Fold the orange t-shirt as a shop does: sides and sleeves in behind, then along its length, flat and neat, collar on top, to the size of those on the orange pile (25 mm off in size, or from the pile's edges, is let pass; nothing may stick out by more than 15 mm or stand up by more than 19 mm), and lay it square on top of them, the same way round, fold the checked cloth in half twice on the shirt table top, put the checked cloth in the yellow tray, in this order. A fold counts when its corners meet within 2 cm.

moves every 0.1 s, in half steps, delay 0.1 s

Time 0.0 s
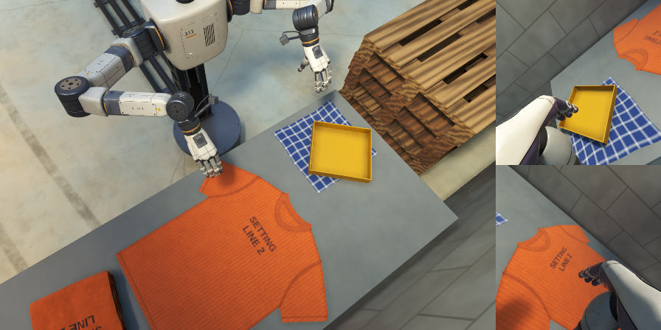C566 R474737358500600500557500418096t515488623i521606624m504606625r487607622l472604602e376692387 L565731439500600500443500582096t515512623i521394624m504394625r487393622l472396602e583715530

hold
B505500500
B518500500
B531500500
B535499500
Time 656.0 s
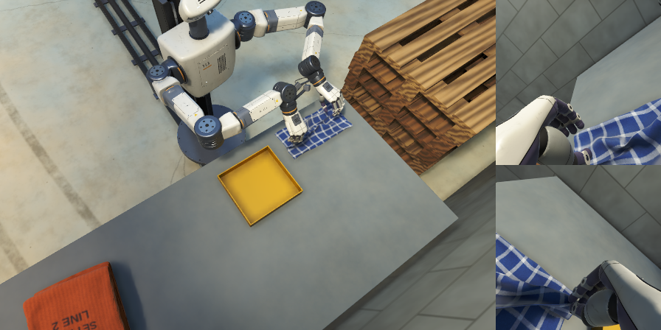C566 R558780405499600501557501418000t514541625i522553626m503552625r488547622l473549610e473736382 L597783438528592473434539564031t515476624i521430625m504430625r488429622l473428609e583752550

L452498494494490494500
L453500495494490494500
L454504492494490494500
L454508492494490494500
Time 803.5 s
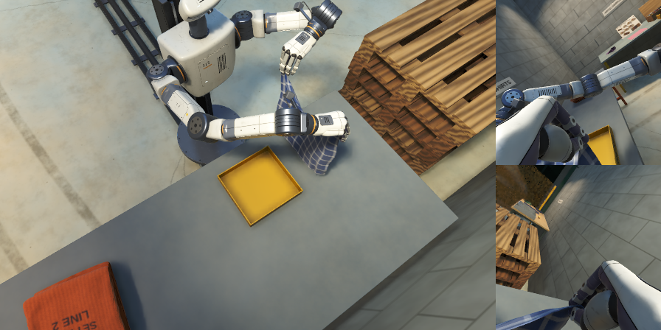C566 R579711372549587509586450514000t514535624i519546624m504546625r487547621l472550610e470726381 L537711434470591471565542564000t511455623i521455624m504450627r487453622l473451609e586730521

hold
hold
hold
hold
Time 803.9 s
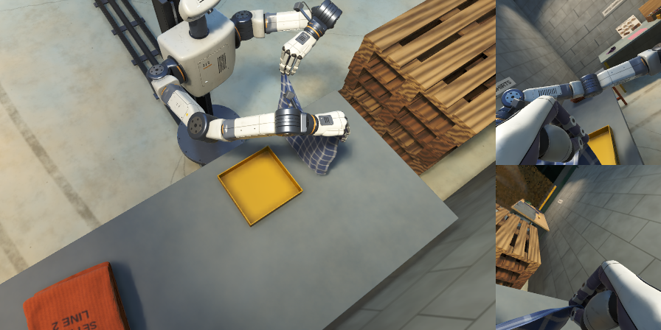C566 R579711372549587509586450514000t514535624i519546624m504546625r487547621l472550610e470726381 L537711434470591471565542564000t511455623i521455624m504450627r487453622l473451609e586730521

hold
hold
hold
hold
hold
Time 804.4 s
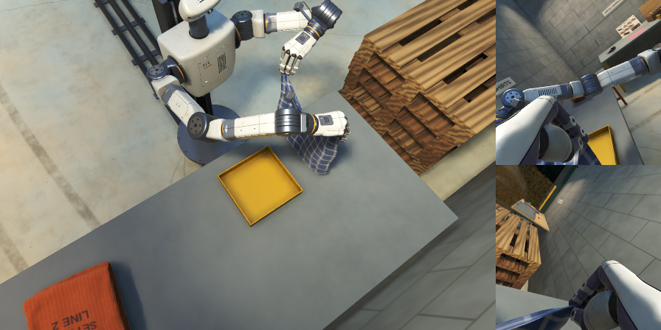C566 R579711372549587509586450514000t514535624i519546624m504546625r487547621l472550610e470726381 L537711434470591471565542564000t511455623i521455624m504450627r487453622l473451609e586730521

hold
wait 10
R497506499 L498504501
R495512499 L496506500
R492518498e485512486 L491510501500502500500
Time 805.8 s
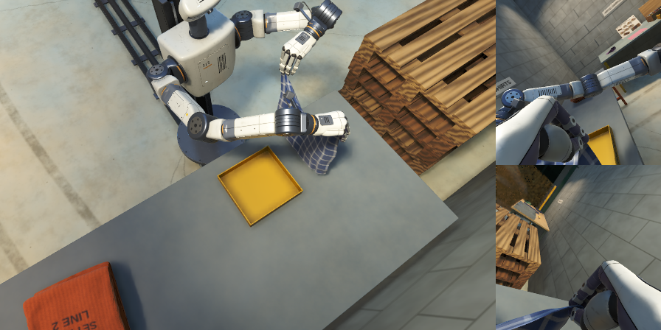C566 R579711372549587509586450514000t514535624i519546624m504546625r487547621l472550610e470726381 L537711434470591471565542564000t511455623i521455624m504450627r487453622l473451609e586730521

R492524498499500498500e480518482 L488514500
R493532500 L488522503500504500500
R495540503501500497500 L494526506501504497500
R502540508501502497500 L502530511502504496500
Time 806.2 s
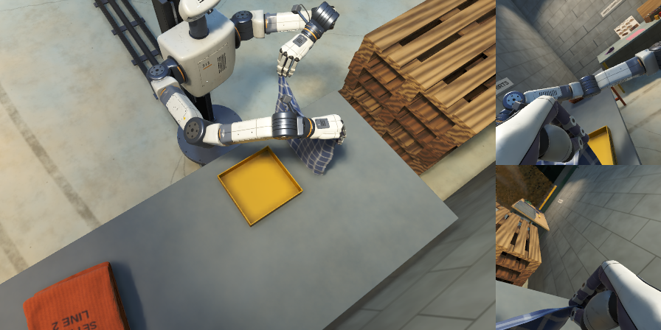C566 R577716372550586508585450514000t514535624i519546624m504546625r487547621l472550610e466730378 L534714434469591471566542563000t511455623i521455624m504450627r487453622l473451609e586732521

R512538512500502496500 L510530513502502496500
R519530517501502495500 L519528517504500495500e502508522
R525528518501504495500 L525526518504500495500e501506525
R528526520501504495500t503519493 L527524519504500495500e501508525
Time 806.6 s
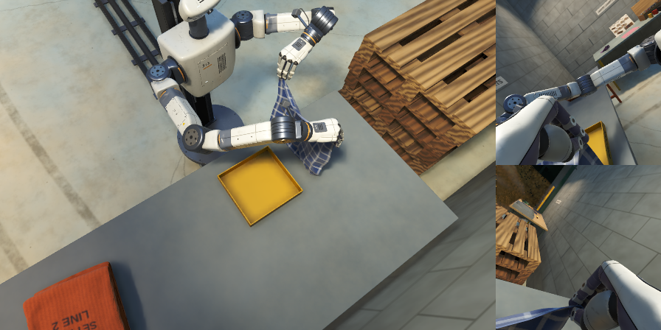C566 R579724374552585508584447513000t514535624i519546624m504546625r487547621l472550610e464737376 L536720437471592473568539562000t511455623i521455624m504450627r487453622l473451609e586735524

R528528520 L527526519504500495500e501512525
R528528520500502496500 L527526519504500495500e501514525
R527528519500502496500 L527526519505500497500e500510523
R527528519500502496500 L527526519505502497500
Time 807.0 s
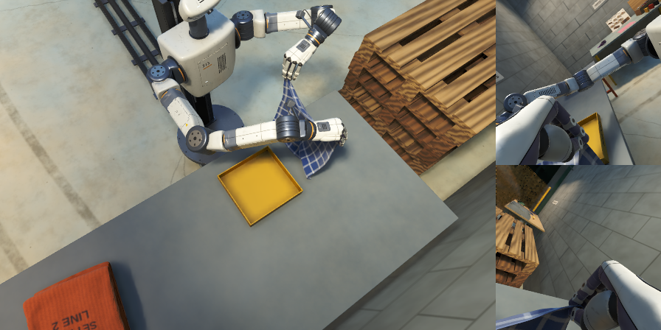C566 R585729378555583507582444511000t514535624i519546624m504546625r487547621l472550610e467741377 L542725441474594476569535564000t511455623i521455624m504450627r487453622l473451609e586737530

R527528519501502497500 L527528519502500496500
R527528519501504497500 L526528517502500496500
R525528518 L526528517
R525528518500502496500 L526530517503500498500
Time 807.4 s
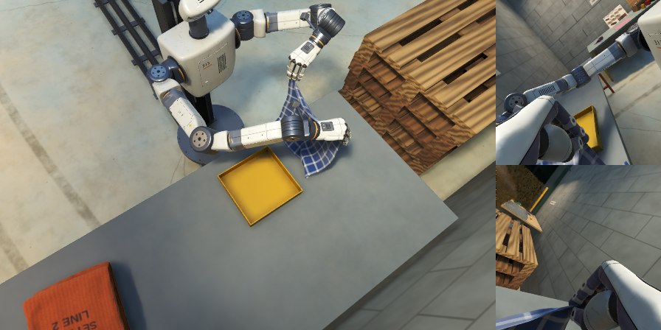C566 R591735381557582506581443509000t514535624i519546624m504546625r487547621l472550610e469744378 L547731445477595478570532564000t511455623i521455624m504450627r487453622l473451609e586739535

R525530515 L526530517502500496500
R526532517501502497500 L525530518
R526530520501502497500 L525530518502500496500
R526530520501502497500 L525530518
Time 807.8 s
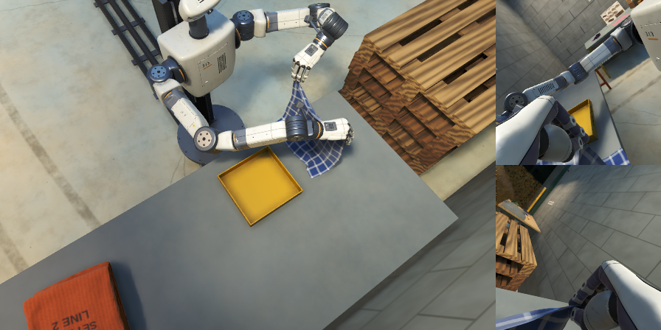C566 R596741385559581506580441508000t514535624i519546624m504546625r487547621l472550610e472747381 L553737448478595480570530565000t511455623i521455624m504450627r487453622l473451609e586742539

R525530518501502497500e513510511 L525528515503500498500
R525530518501502497500e516508511 L525528515
R524530516e513512513 L525530515502500496500
R525530515500502496500e513514513 L525530518502500496500
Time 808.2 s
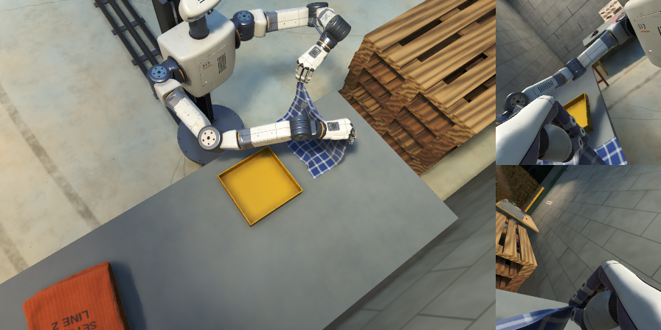C566 R601747389560579505579439506000t514535624i519546624m504546625r487547621l472550610e475750383 L558743452479596481571528565000t511455623i521455624m504450627r487453622l473451609e585745544

R525532518e515514514 L525532518
R525532518501502497500 L525532518503500498500
R526530517501502497500 L525530515502500496500
R526530517500502496500 L524528516502500496500
